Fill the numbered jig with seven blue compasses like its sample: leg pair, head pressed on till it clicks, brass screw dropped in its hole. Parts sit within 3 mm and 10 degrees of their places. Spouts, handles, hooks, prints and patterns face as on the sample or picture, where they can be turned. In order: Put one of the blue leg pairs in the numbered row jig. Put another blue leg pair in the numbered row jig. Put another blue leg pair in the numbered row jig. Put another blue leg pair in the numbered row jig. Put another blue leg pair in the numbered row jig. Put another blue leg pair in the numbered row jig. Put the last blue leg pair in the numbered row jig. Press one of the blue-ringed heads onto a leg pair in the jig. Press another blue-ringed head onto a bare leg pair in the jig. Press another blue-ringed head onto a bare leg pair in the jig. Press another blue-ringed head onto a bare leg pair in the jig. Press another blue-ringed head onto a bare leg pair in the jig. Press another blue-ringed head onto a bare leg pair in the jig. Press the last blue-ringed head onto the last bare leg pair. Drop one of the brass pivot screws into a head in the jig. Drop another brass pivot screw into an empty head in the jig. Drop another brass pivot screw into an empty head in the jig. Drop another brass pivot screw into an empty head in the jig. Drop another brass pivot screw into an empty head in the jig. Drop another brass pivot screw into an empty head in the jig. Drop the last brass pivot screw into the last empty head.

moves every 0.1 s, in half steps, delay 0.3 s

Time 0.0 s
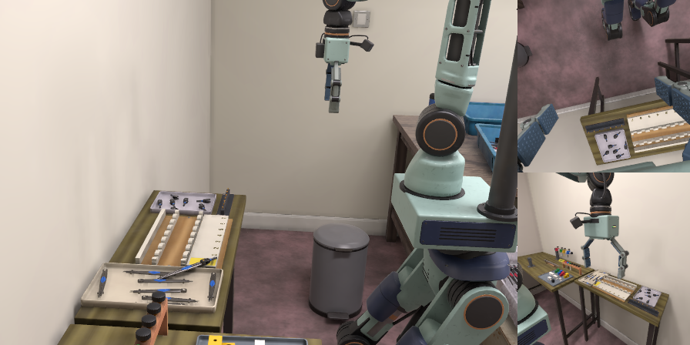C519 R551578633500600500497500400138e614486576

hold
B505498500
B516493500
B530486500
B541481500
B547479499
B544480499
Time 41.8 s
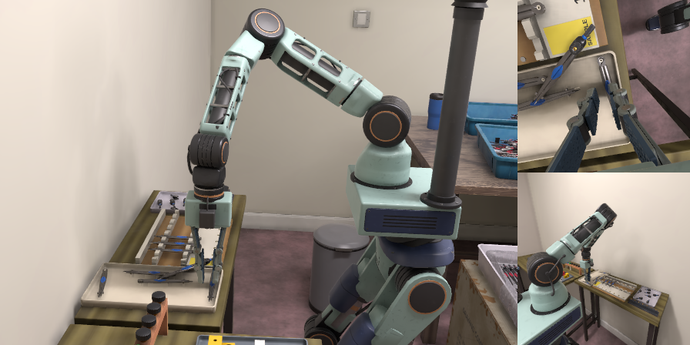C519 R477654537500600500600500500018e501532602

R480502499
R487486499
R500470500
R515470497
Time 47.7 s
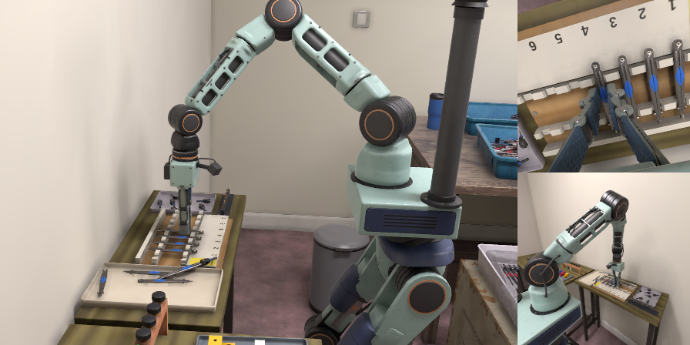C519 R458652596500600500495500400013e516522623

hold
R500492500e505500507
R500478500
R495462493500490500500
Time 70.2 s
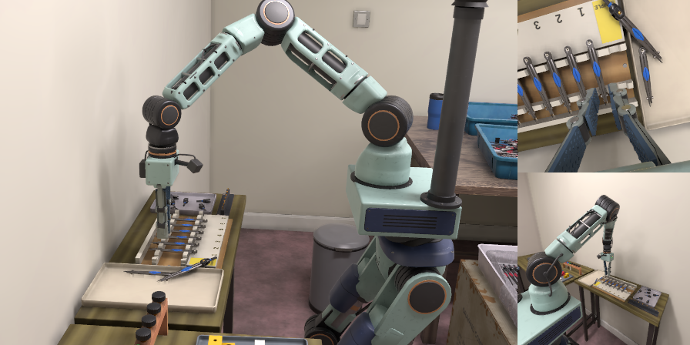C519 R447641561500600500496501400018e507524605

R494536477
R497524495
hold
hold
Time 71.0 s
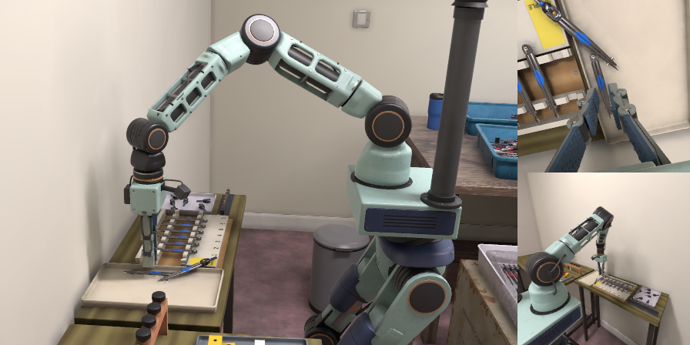C519 R444649547500600500496500400018e500532596

R498524494
R492512496
R485504496
R479504495
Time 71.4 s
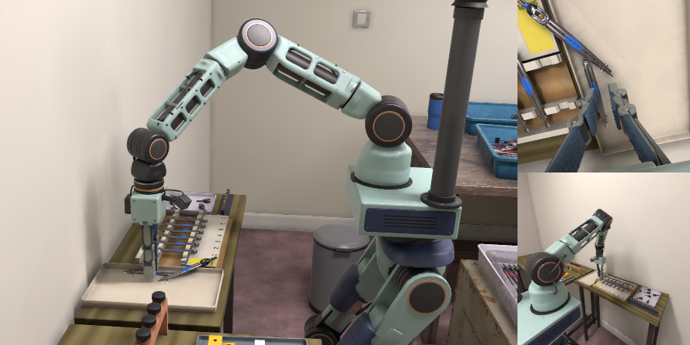C519 R445654544500600500496500400018e498536594

R479504495
R481504494
R484502494498500501500
R489486498
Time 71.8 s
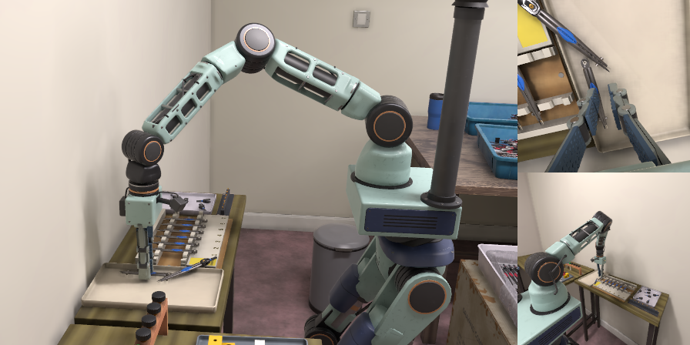C519 R441654543500600501496501400018e497538592

R495472503
R502472513
R505482521
R503492518
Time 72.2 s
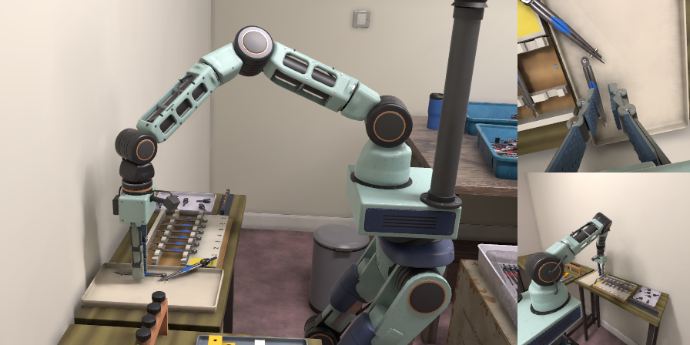C519 R439651543500600500496500400018e497538592

hold
hold
hold
R507518500e495510503
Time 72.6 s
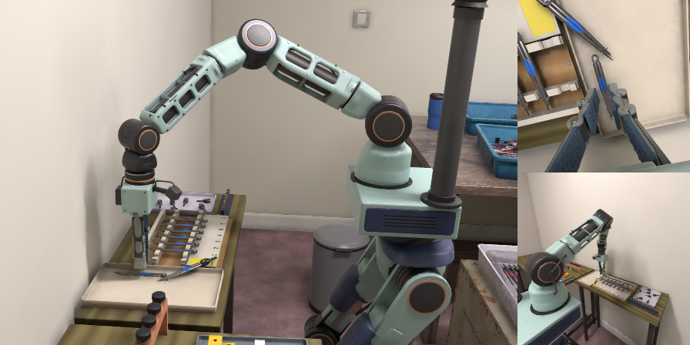C519 R439649546500600500496500400018e499535594

R513534498e492516503
R510534497
R504524499
R501512502
hold
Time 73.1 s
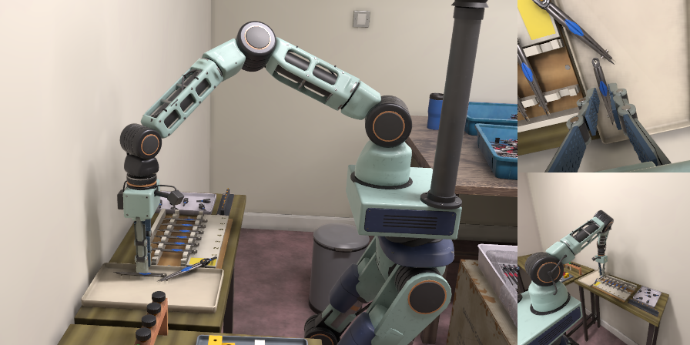C519 R441654546500600500496500400018e497538595

hold
R500502500500500500491
hold
hold
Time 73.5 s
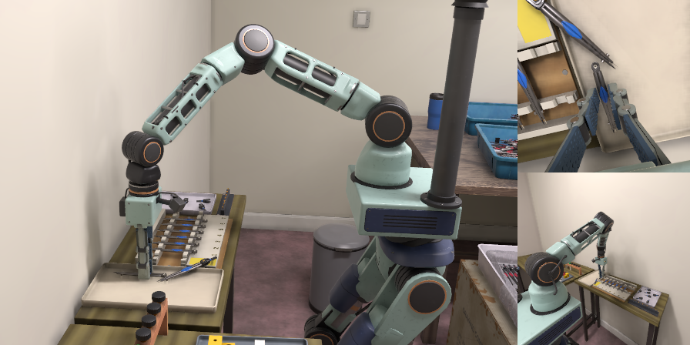C519 R441656546500600500496500400018e497538594

hold
hold
R499502498500500500496
R499494498500500500504
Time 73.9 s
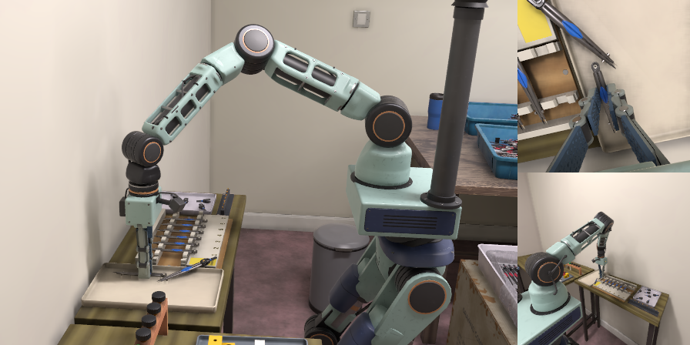C519 R441656546500600500496500400013e497538595

R500480500
R501454504
R501428509
R508422531
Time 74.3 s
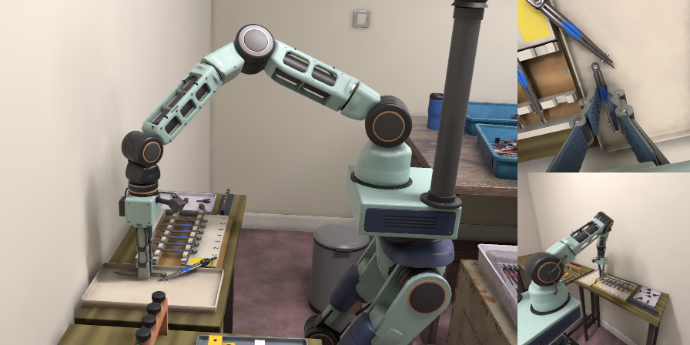C519 R441654546500600500496500400013e498537594

R518436571e538450554
R526460602499502498500e544456572
R530482618e543464575
R532498617e541472569
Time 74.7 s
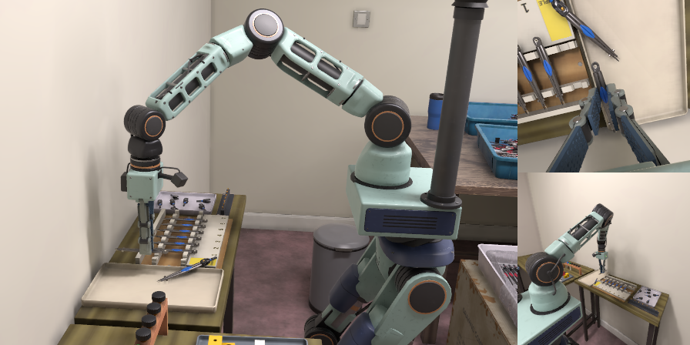C519 R443639553499600500496500400013e504527601

R530502618502500499500e542478563
R530502621e546482561
R531500623e546484558
R532500624e548486557
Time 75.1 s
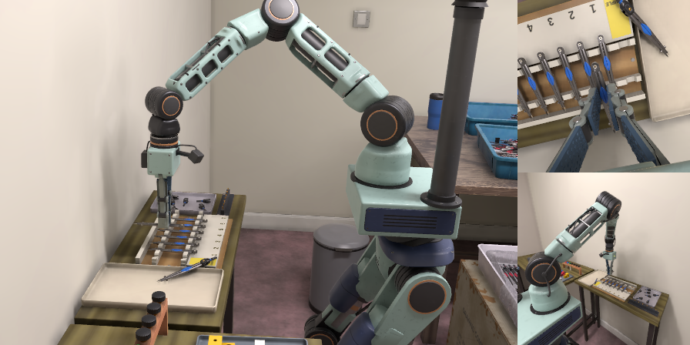C519 R450637579500600499495499400013e515520617

R531500620e548490554
R530510611503502500500e539498548
R528526605
R520540579
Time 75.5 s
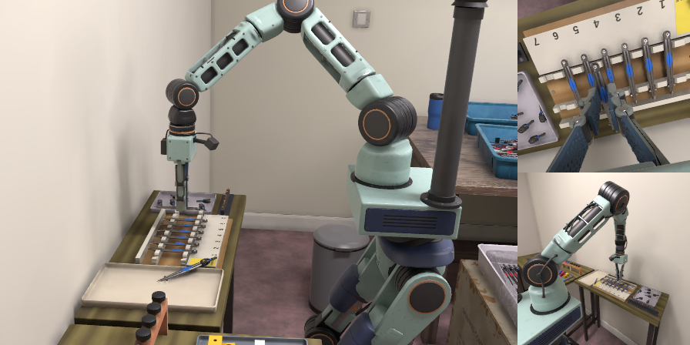C519 R457637606500600499495499400013e525516630

R509546540
R502536513
hold
R502502499
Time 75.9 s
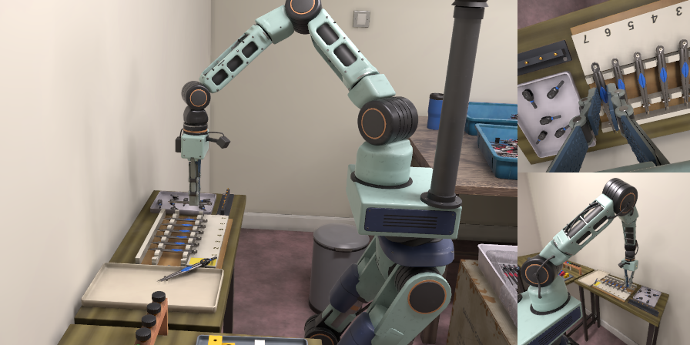C519 R462645623500600500495500400013e529520638

hold
hold
R490512500
R483522500
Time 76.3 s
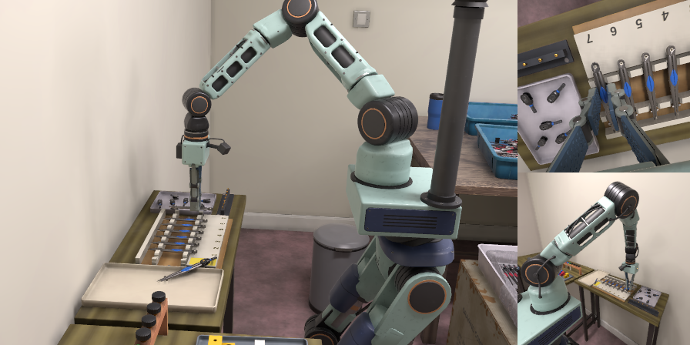C519 R462647623500600501495501400013e528520637

R487524499
R496518501
hold
R500504500
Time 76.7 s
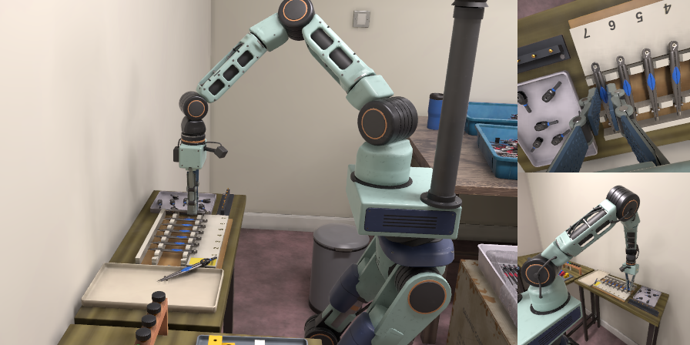C519 R460650623500600500495500400013e525523638

R502500499
hold
R500500500500500500510
R500500500500500500505
hold
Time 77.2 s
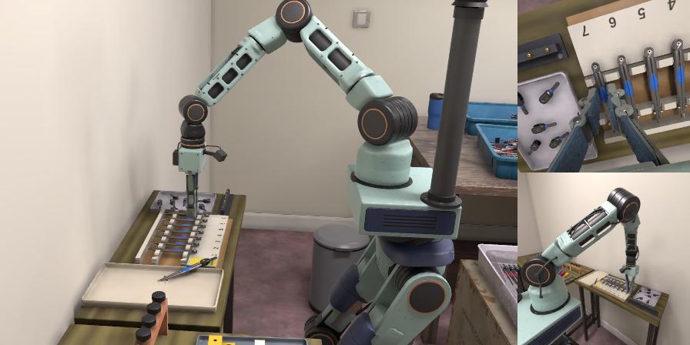C519 R460652623500600501494501400013e524524638

hold
R500498500
R500486500
R501472502500502500500
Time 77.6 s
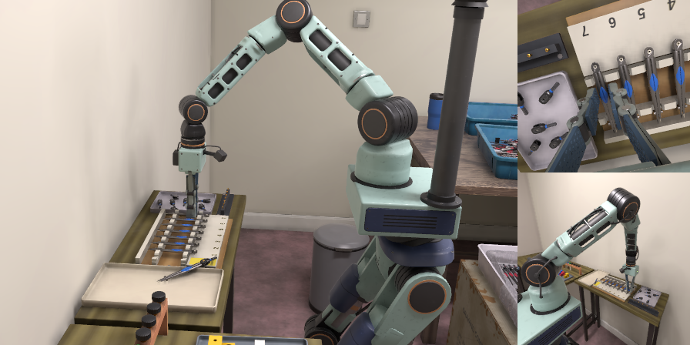C519 R460652623500600501494501400018e524524638

R503460510500518500500e522478499
R505458521500538503500e527474496
R509468540501556504500e529470492
R513478557502566506500e525474494
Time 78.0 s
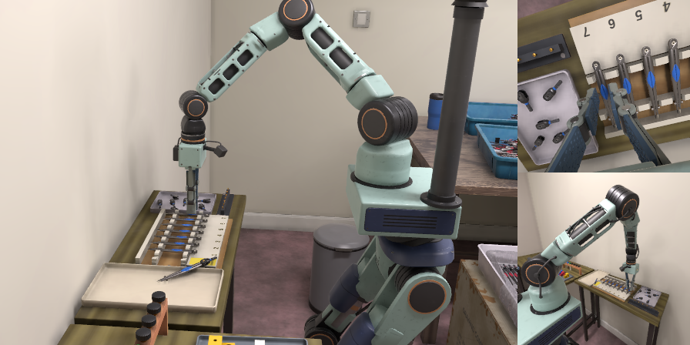C519 R460646624499600501489501401018e527521637

R513490570502570506500
R513504567501568504500
R511520561503568505500
R510532549505560504500
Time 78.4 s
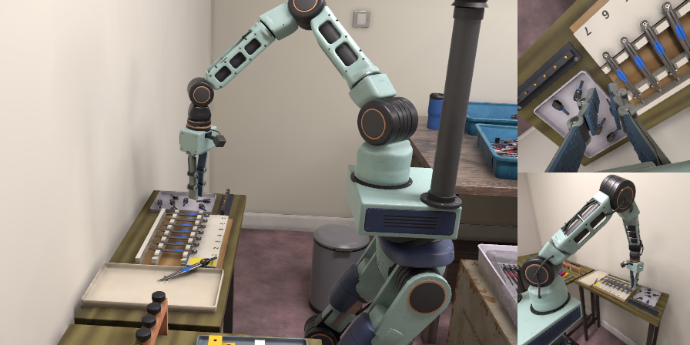C519 R463641637496600503439500421018e533515636

R505532528504546502500
R501526512503530500500
R500514503503516500500
hold
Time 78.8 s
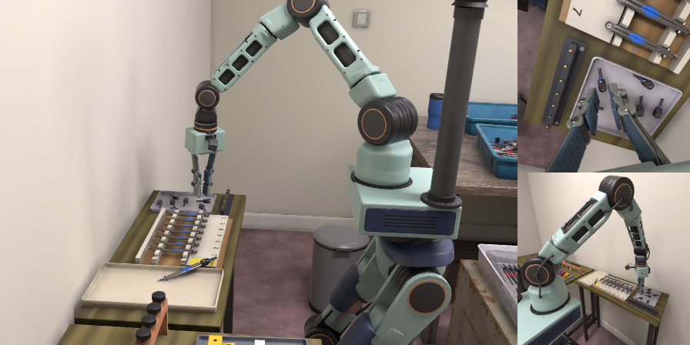C519 R465647646496600507413500451018e530515634

hold
hold
R501514494500498500500
R503526490
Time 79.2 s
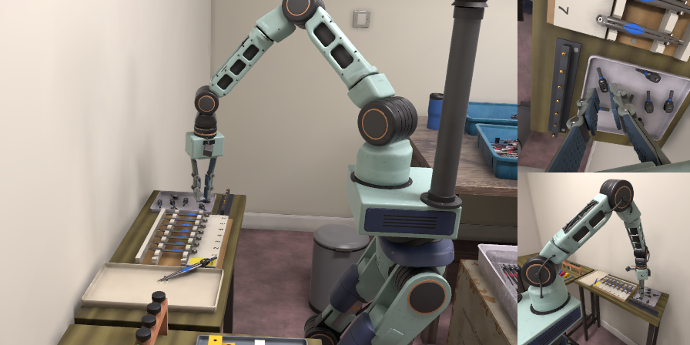C519 R465648646496600509411500455018e529516633

R503530493500498500500
R502524496500496500500
R502514499
hold
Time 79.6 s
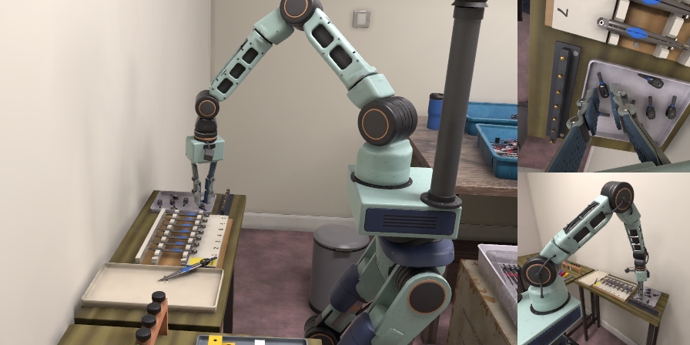C519 R465653645496600509411500454018e527518633

R500500500
Re505502507
hold
hold
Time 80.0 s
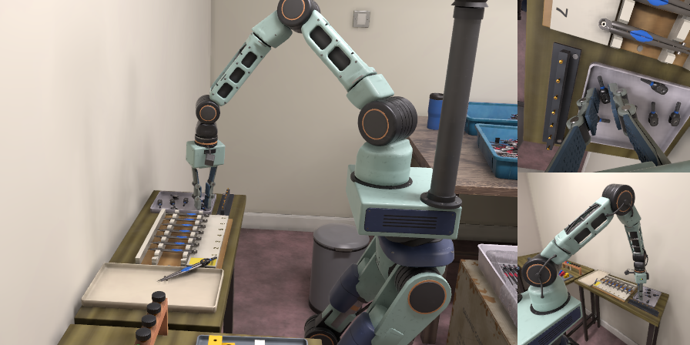C519 R465654645496600509412500453018e526519633

hold
R500506500
R500510500
R500512500
R500500500
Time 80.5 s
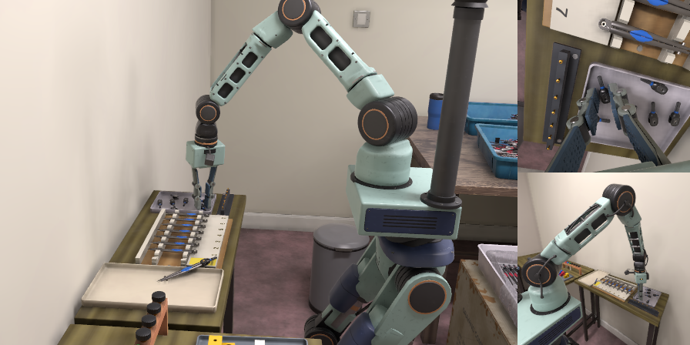C519 R465655645496600509412500453018e526519634

hold
hold
hold
hold
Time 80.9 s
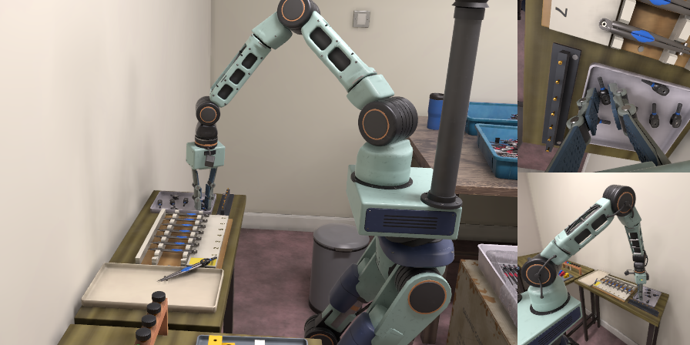C519 R465655645496600509412500453018e526519634

hold
R500500500500500500482
R498500501
hold
R500500500
hold
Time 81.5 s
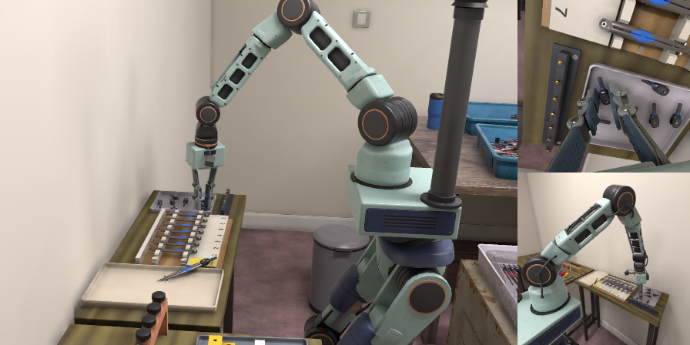C519 R465655645496600509412500453014e526519634

hold
R500498500
R500488500
R500472500
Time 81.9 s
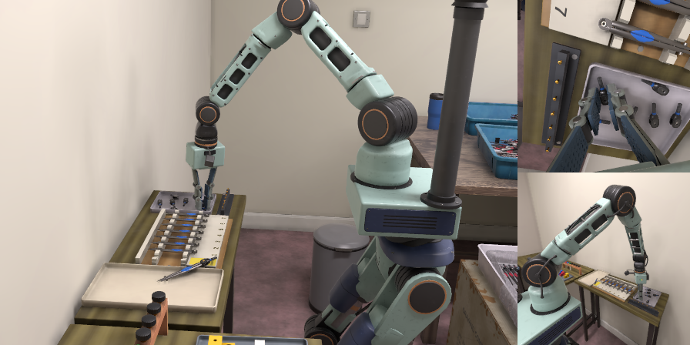C519 R465655645496600509412500453013e526519634

R502450489500490500500
R504434475497478500500
R509444440498470497500
R512466403497464495500e514472475
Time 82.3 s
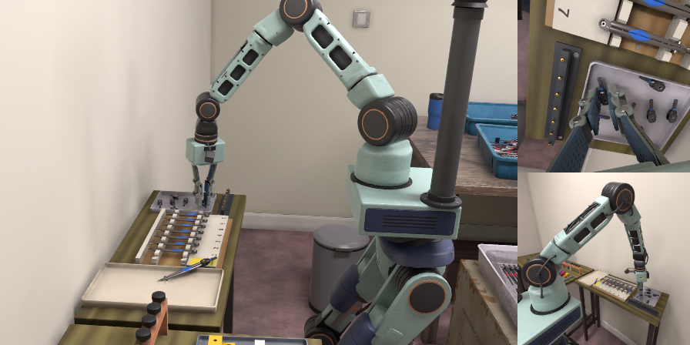C519 R465649644495600508413500450013e529516633

R513486380498460497500e502480469
R515496376498458497500e494486467
R516500378497460495500
R517502375497460495500
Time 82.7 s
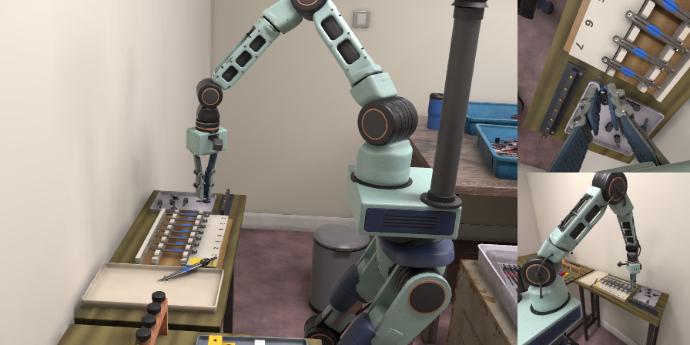C519 R467641625495600506429501429013e533509627

R515502379497460495500
R514500378497460495500e476502470
R515500379497462495500e473508472
R515504384498462497500e468512466
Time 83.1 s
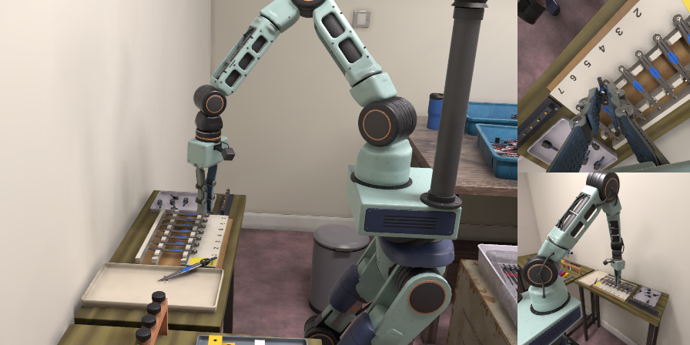C519 R471641598497600503454501411013e529507618

R515526396498462497500
R509548420498466497500
R505550455498476497500
R501536484499486498500
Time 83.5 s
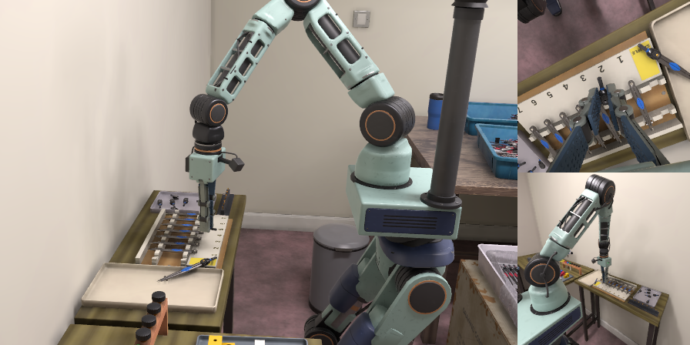C519 R474644571500600501485501401013e522510611

R502518499
hold
R500500500
hold
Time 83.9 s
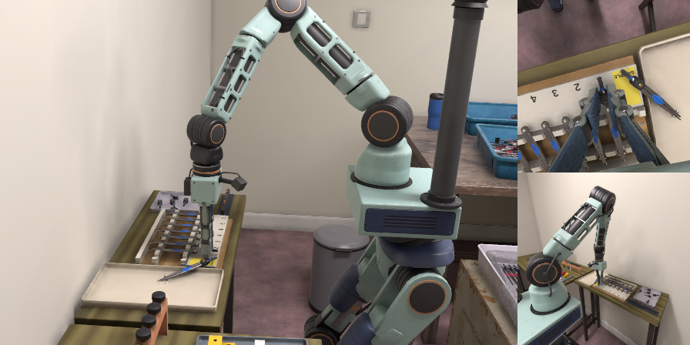C519 R474651567501600501495501400013e515516608

hold
R497500500
R494502499
R496506501
R498510501
R500510500
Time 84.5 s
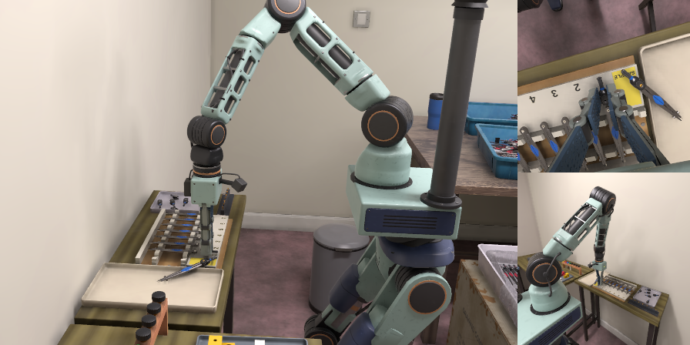C519 R474651567501600501494501400013e515516608

R500500500
hold
hold
hold
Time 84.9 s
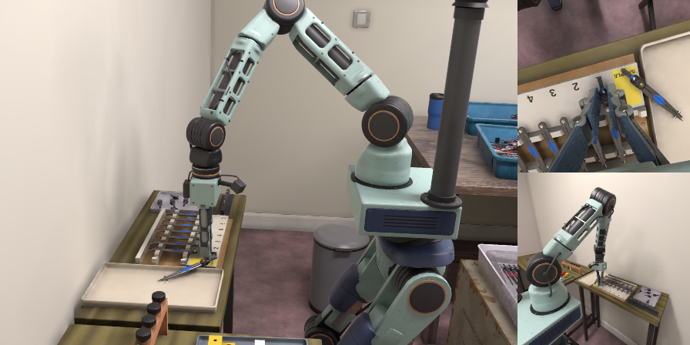C519 R474652567501600501494501400013e514516608

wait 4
R497500500
R493500500
R491500501
R490500503
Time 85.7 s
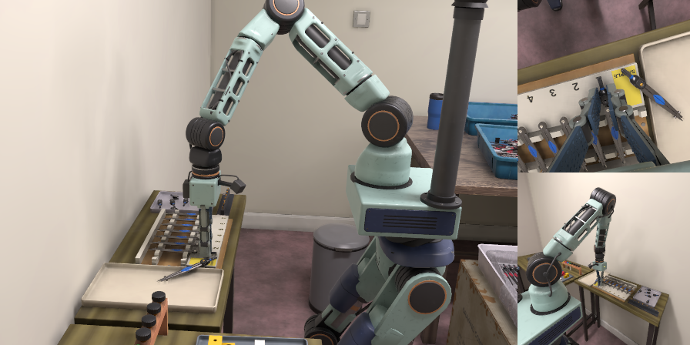C519 R474652567501600501494501400013e514516608

R488500501
R488500501
R488500501
R488502501
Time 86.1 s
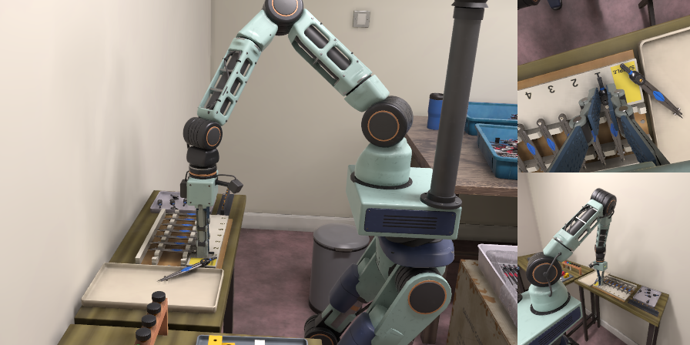C519 R471652568501600501494501400013e513517608

R488502501
R488502501
R490502500
hold
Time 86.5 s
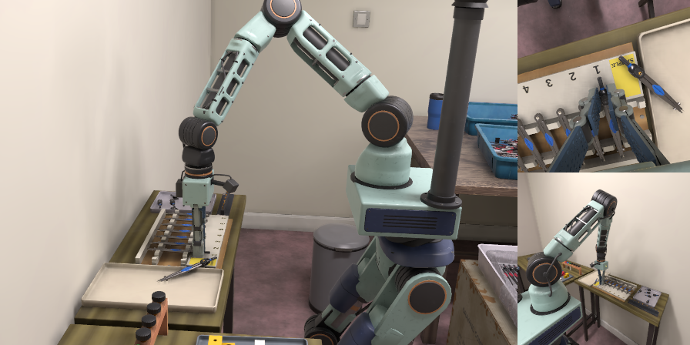C519 R469652568501600501494501400013e512519608

hold
R500500500
hold
hold
